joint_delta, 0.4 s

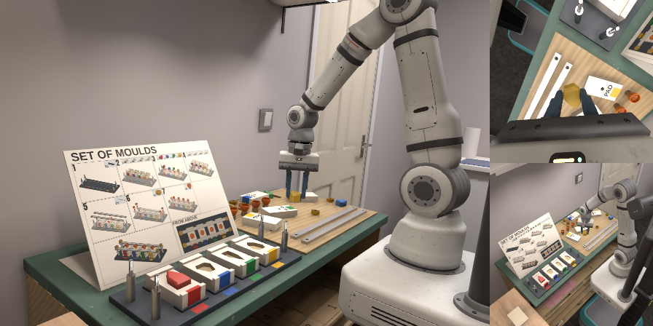R joints 6 11 131 -1 38 -131, 428 -38 1011, 0 -1 -100, 81 59 0, 33. Torso joints 545. Base. Camera -123 848 1286, 64 -75 -18, -75 -66 6

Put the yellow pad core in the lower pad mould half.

R307466507506529450496 B500500500
